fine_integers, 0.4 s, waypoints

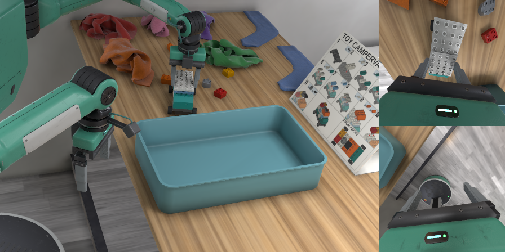R 505 -205 226, 0 0 -100, 0 -100 0, 110. L 530 455 92, 0 -1 -100, 96 29 0, 63. Base. Camera 890 -1080 1025, -17 80 -57, 96 27 10
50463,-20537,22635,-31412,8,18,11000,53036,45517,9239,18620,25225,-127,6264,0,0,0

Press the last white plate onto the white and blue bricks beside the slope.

50569,-20440,22616,-31428,6,50,11000,53069,45584,9196,18656,25275,-39,7663,4,5,1
